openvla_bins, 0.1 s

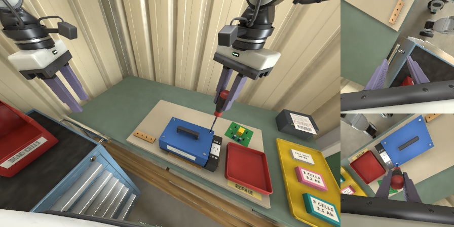R 170 -34 371, 0 70 71, -44 -64 63, 29. L -301 -38 378, 1 70 71, 21 70 -69, 54. Base. Head 8 45. Camera 498, 0 -71 -71

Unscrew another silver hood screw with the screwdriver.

128 128 128 127 96 95 0 128 128 128 128 128 128 107 128 128 128 128 128
